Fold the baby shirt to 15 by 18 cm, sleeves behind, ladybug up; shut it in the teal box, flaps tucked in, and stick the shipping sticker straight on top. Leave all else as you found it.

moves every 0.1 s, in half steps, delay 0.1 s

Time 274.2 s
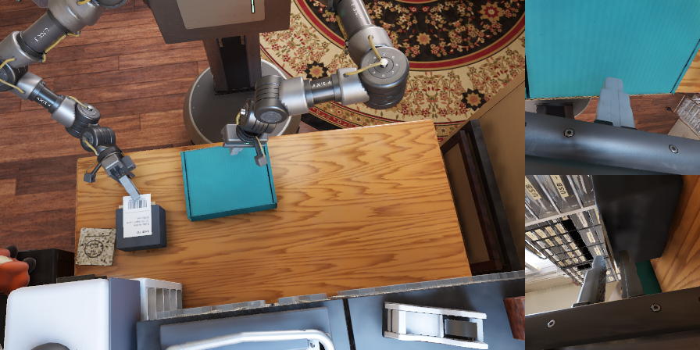C573 R404769312558505419497600504017e319731398 L469766345463593495408462487000e554687358

R503502503
R503502503500500500496
hold
R502500504500500500497
hold
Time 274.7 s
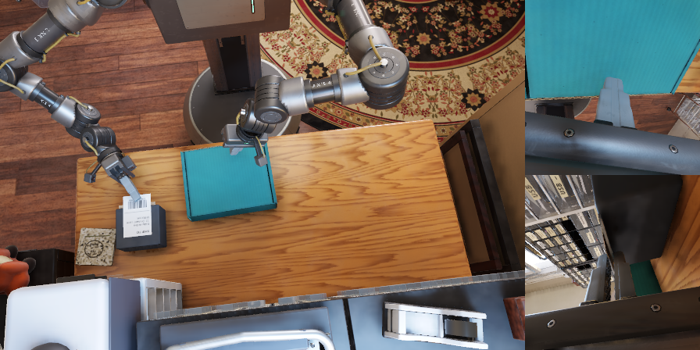C573 R404769312558505419497600504001e319731398 L469766345463593495408462487000e554687358

hold
hold
R502498504 L501490499
R502492504 L500480494
R502488504 L498474487
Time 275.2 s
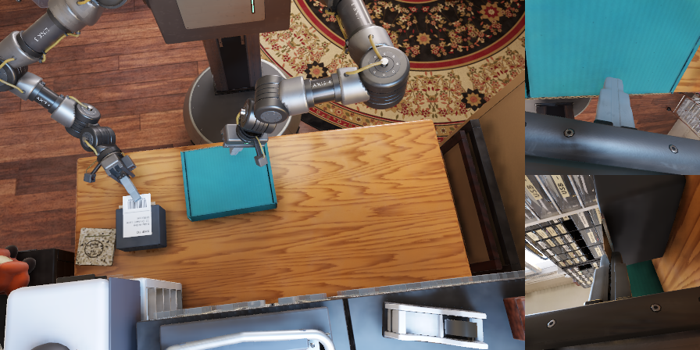C573 R404768312558505418497600504000e319731398 L469765344463593495408462487000e554686358

R502488504 L498476485
R502488507 L498480482
R502490507 L498482479
R502492504 L496484475
R501494501 L496486469
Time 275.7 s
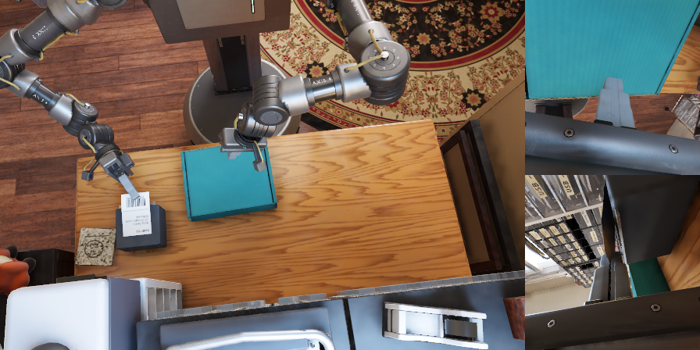C573 R404765312558505419497600505000e317729398 L468759339463593495408462487000e553682359

R500496503 L496488466
R502498504 L497488462
L497488456
L496490452
L494494448
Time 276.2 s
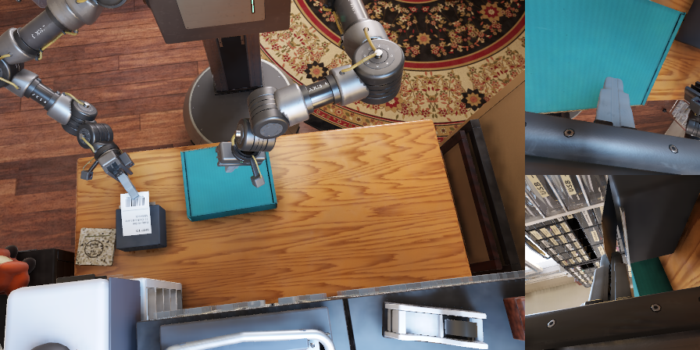C573 R404764312558505419497600505000e317729399 L467756328463593495408462487000e550680358

L495496449
L498498470
L500498492
hold
hold
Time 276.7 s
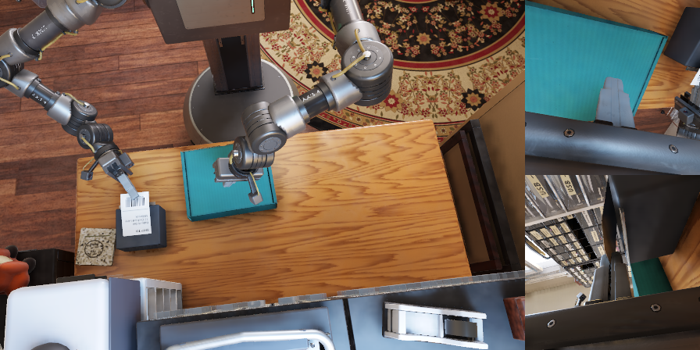C573 R404764312558505419497600505000e317729399 L466755319463593495408462487000e544680358

L502502504
hold
hold
R500502503
hold
hold
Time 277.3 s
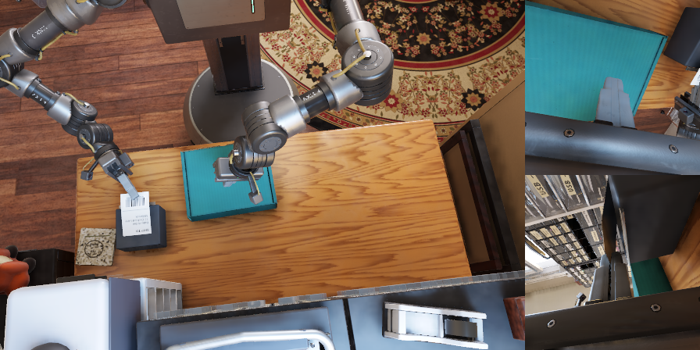C573 R404764312558505419497600505000e317729399 L466755319463593495408462487000e544680358

hold
R503486503
R503474503
R502470504
R503472506
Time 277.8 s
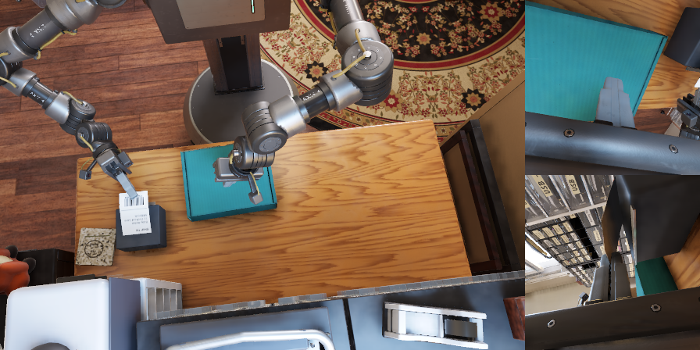C573 R404761312558505419497600505000e317727399 L466755319463593495408462487000e544680358

R503478506
R506484505
R512486508500498500500
R520488513
R533492517500498500500
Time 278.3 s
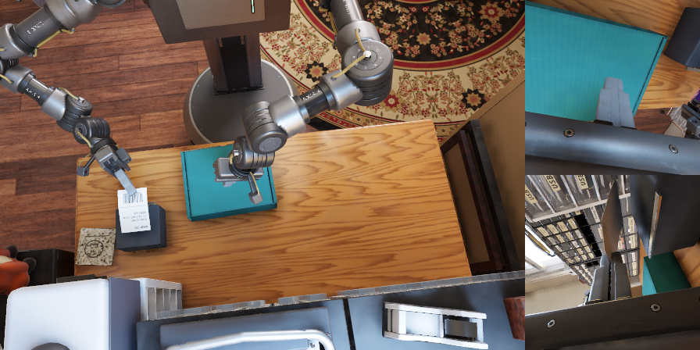C573 R406755313558506419497600505000e315725400 L466755319463593495408462487000e544680358

R543494521500496500500
R552494524
R556494525e526524461
R555496524499498501500
R550496522499496501500
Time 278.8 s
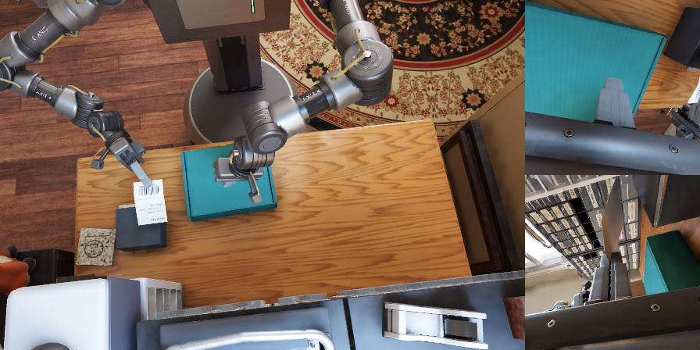C573 R418753318560506420497600505000e319729396 L466755319463593495408462487000e544680358

R537500519
R527500515499498499500
R513500509499498499500
R506500505
hold
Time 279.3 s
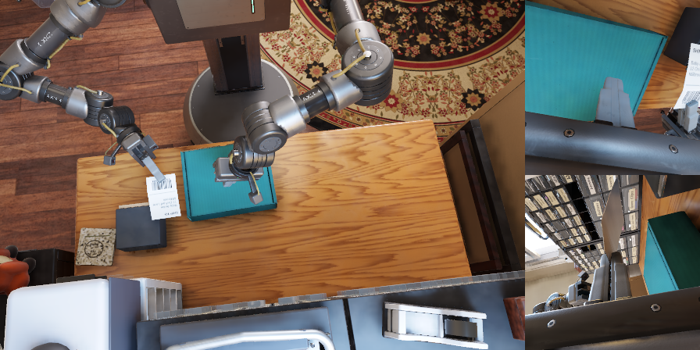C573 R425753321562505421497600504000e322733392 L466755319463593495408462487000e544680358

hold
hold
R519502509503500500500
R535502516504500501500
R545502520504500501500
R543504518503500500500
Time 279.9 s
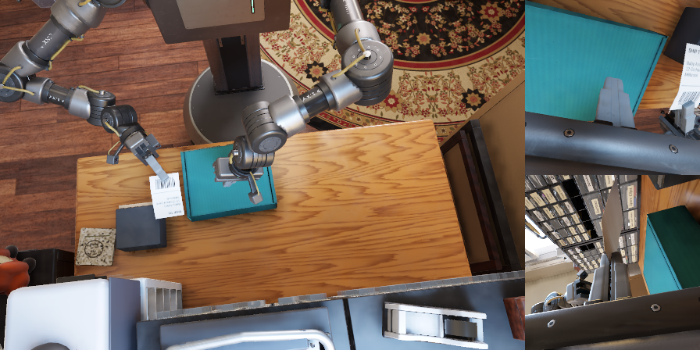C573 R428753322562506422497600506000e324735390 L466755319463593495408462487000e544680358

R542504520503500500500
R542502520504500501500
R540502518506500500500
R540504518
R542504520503498500500e536516468
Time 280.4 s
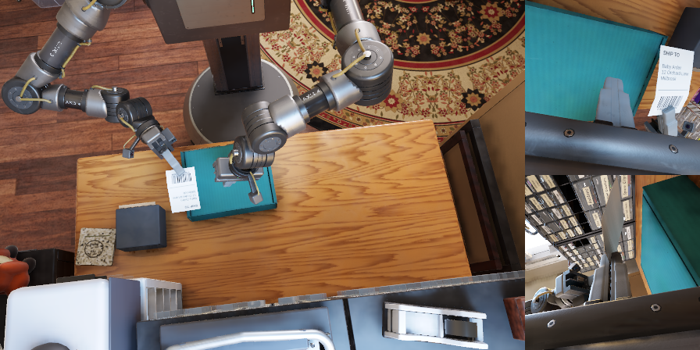C573 R438753325561510422497599510000e331744386 L466755319463593495408462487000e544680358

R539504520504498501500
R537504519504500501500
R537504519503500500500
R539504520503500500500
R539504520503500500500
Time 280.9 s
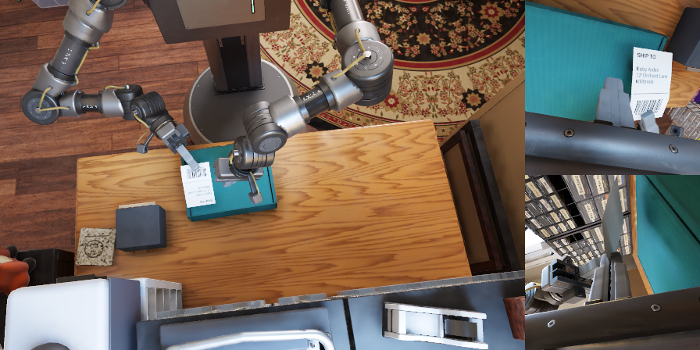C573 R448754329562513422496599513000e341752382 L466755319463593495408462487000e544680358

R537504519503500500500
R536506520503500500500
R536506520503500500500
R536506520503498500500
R535504519503498500500
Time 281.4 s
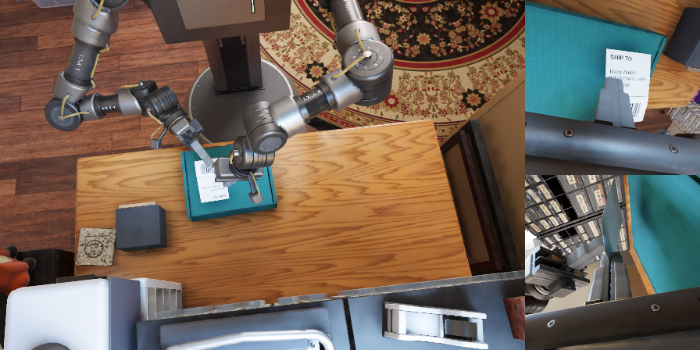C573 R457755332562515423496599516000e351762381 L466755319463593495408462487000e544680358

R535506521504500501500
R535506521503500500500e539512482
R532506519503500500500 Le486500498
R520504513
hold
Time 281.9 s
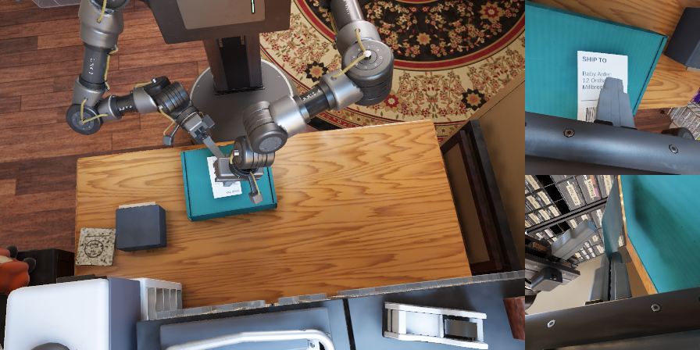C573 R465757335562518424496598519000e362769381 L466755319463593495408462487000e544679358

R503498508
hold
hold
hold
R503504508
